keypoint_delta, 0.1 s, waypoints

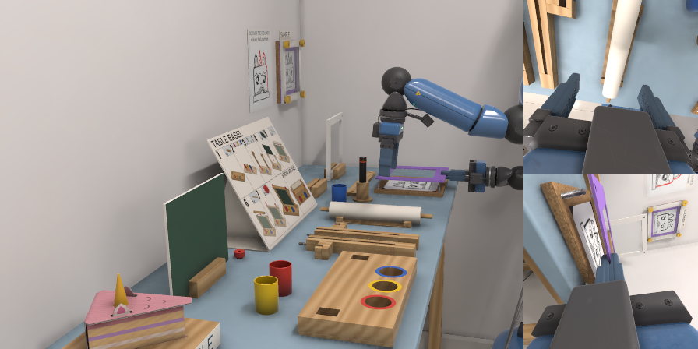R 572 455 1956, -94 0 33, 0 -100 0, 2. L 319 350 1602, -8 100 2, 34 1 94, 94. Base. Camera 505, -1 22 98, 100 3 0

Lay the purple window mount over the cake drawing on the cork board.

R500500500499495500499504500 L500501500 B500500500
